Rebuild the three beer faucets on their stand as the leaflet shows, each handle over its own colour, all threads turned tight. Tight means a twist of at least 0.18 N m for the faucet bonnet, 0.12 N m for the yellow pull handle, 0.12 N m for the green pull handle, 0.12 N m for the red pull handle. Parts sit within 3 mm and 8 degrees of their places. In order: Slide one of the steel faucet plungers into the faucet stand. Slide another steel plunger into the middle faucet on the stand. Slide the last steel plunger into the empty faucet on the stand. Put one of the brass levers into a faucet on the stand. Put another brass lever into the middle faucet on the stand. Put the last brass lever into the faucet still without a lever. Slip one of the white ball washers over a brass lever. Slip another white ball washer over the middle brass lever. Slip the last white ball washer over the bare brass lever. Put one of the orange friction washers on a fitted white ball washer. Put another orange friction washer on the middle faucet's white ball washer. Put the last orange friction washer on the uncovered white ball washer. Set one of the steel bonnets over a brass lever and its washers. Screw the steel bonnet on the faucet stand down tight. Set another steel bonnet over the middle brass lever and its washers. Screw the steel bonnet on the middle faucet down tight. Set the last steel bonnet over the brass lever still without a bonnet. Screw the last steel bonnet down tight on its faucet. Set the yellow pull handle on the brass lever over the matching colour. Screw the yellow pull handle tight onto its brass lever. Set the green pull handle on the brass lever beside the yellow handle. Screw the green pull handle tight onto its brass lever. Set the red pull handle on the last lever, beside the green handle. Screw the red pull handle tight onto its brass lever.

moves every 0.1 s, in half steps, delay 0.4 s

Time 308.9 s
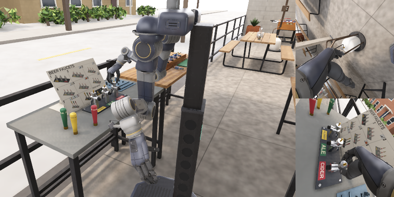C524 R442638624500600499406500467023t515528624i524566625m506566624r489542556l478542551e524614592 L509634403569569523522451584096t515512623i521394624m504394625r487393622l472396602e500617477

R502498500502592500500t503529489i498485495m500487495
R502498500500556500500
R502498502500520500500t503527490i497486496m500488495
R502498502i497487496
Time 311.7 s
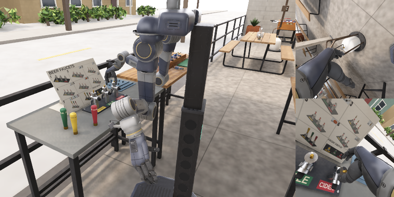C524 R435639625500600499415501553059t515505624i524579625m506579625r490540566l479539559e524615587 L509634402569569523522451584096t515512623i521394624m504394625r487393622l472396602e501617477

R511500517500478502500t494501500
R517500513500480500500t493497501
R522500507500478500500t493492501
R522502499500478500500t494488501
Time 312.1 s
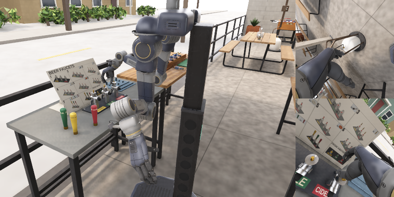C524 R430639627500600500408500539041t521523623i524579625m506579625r490540566l479539559e522614590 L508634402569569523522450584096t515512623i521394624m504394625r487393622l472396602e501617477

R523504489498478500500t496486501
R521504481498478500500t499484501
R518502473500478500500t502485501
R510500467500478498500t506488501
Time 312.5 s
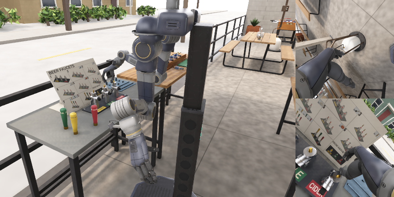C524 R433638630500600501403499524037t514527623i524579625m506579625r490540566l479539559e523614591 L509634403569569523522451584096t515512623i521394624m504394625r487393622l472396602e501617477

R502500464498480500500t508493501
R494500466498480500500t509498501
R490500471500478500500t509504501
R485500479500478500500t507508501
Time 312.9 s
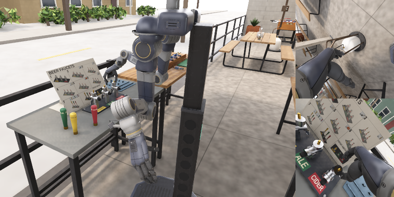C524 R436639627500600500400500508053t507511624i524579625m506579625r490540566l479539559e525614590 L509634403569569523522451584096t515512623i521394624m504394625r487393622l472396602e501617477

R481500487500480500500t504511500
R480500493500478500500t501514500
R482498503500478502500t497515500
R487498513500478502500t495514500
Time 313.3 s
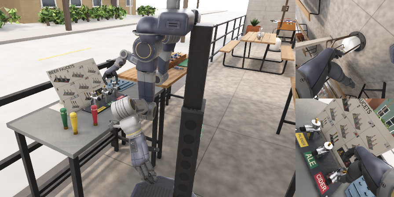C524 R435639621500600500400500492061t516502624i524579625m506579625r490540566l479539559e523614592 L509634403569569523522451584096t515512623i521394624m504394625r487393622l472396602e501617477

R495500520500478500500t493510500
R502500524500478500500t488506499
R513500521500478502500t488498500
R521502515500478500500t488493500
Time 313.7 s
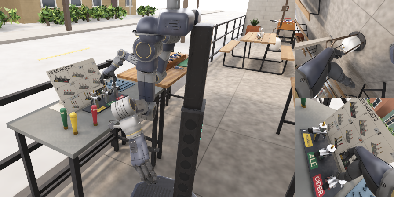C524 R431639620500600500403500476051t526513624i524579625m506579625r490540566l479539559e520612597 L509634402569569523522450584096t515512623i521394624m504394625r487393622l472396602e501617477

R526502506500478500500t491489501
R528502496500478500500t495486501
R527502486500478500500t500486501
R525502478500478500500t504488501
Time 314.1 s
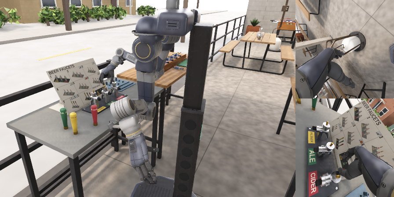C524 R431639623500600500408500461036t516528623i524579625m506579625r490540566l479539559e518609601 L508634403569569523522450584096t515512623i521394624m504394625r487393622l472396602e501617477

R522502473500480498500t508492501
R516500469498480498500t510497501
R506500468498478500500t511502501e502496506
R500500470498478500500t510506501
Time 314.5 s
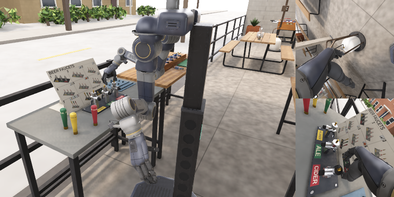C524 R436639623499600500416500446050t505514623i524579625m506579625r490540566l479539559e519609602 L509634403569569523522451584096t515512623i521394624m504394625r487393622l472396602e501617477

R492500475500478500500t507510501
R485500479500478500500t503513501
R483500489500480500500t499515500
R482500497500478500500t496515500
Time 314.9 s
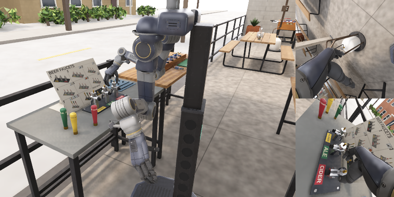C524 R439639618500600500425500434061t514502624i524579625m506579625r490540566l479539559e519609603 L509634403569569523522451584096t515512623i521394624m504394625r487393622l472396602e500617477

R484500507500478502500t494512499
R487500515500478502500t489510500
R495500522500476502500t486502500
R505502522500476500500t486494501
